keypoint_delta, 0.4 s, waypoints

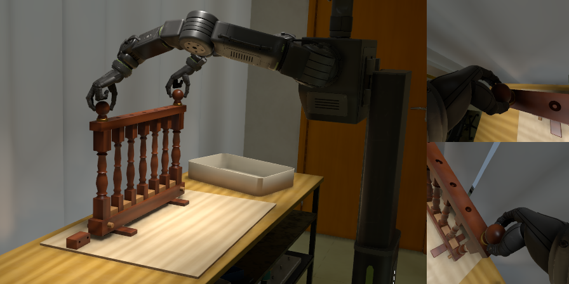R -122 238 2173, 2 100 0, -100 2 3, 41, tips 12 16 105, 20 70 105, 5 70 106, -8 34 55, -18 33 50. L -325 236 1721, 0 100 -1, 95 0 31, 38, tips 13 -16 104, 20 -67 105, 5 -67 105, -9 -34 54, -18 -33 49. Base. Camera 658, 1 19 98, 100 -4 0

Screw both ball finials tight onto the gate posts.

R501499498455501465538499533t504530491i498482497m499482495r500500497l500500498 L501501497477500456524500549t502472491i499517497m500516496r500500497l500500497 B500500500
